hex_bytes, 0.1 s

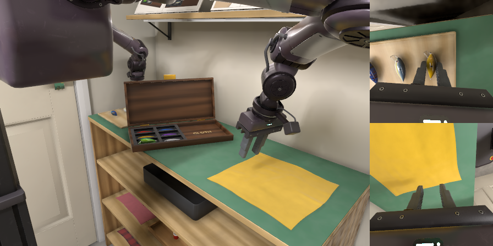R 176 312 606, -13 96 26, -89 0 -45, 34. L -227 381 1213, -2 100 2, 87 0 49, 20. Base. Camera 1202, 0 36 93, 100 -1 0

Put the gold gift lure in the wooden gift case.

800800800800800800B037E87C37297FF7F37C8D6E800800800
